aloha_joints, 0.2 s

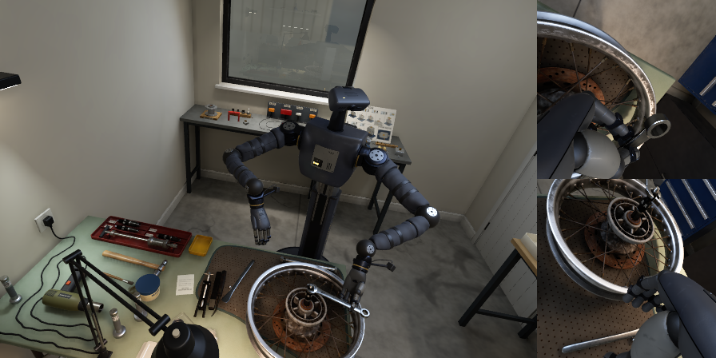R joints 68 35 -71 95 75 -71 -1, 541 -88 250, -12 -14 -98, 53 82 -19, 66, tips 15 7 124, 21 88 125, 4 89 125, -12 90 122, -28 92 108. L joints 58 61 -79 99 28 -48 -119, 654 363 231, 99 4 -9, 10 -7 99, 0, tips 15 -38 124, 21 -52 126, 8 -52 125, -13 -52 121, -27 -51 109. Torso joints 783. Base. Camera 1409 334 1157, -76 -37 -54, -49 86 11
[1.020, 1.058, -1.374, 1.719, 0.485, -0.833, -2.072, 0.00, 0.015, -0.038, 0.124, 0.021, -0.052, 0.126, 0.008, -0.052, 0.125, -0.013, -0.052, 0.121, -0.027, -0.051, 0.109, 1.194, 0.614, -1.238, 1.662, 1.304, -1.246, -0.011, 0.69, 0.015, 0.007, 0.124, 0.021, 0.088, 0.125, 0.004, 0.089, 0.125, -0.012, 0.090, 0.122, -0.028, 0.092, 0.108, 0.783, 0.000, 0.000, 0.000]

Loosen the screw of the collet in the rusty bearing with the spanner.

[1.018, 1.057, -1.374, 1.722, 0.481, -0.830, -2.068, 0.00, 0.018, -0.081, 0.098, 0.018, -0.022, 0.108, 0.005, -0.043, 0.120, -0.012, -0.048, 0.119, -0.026, -0.049, 0.108, 1.205, 0.430, -1.252, 1.408, 1.358, -1.224, -0.264, 0.62, 0.015, 0.010, 0.124, 0.021, 0.085, 0.125, 0.004, 0.087, 0.125, -0.012, 0.085, 0.122, -0.027, 0.086, 0.109, 0.783, 0.000, 0.000, 0.000]
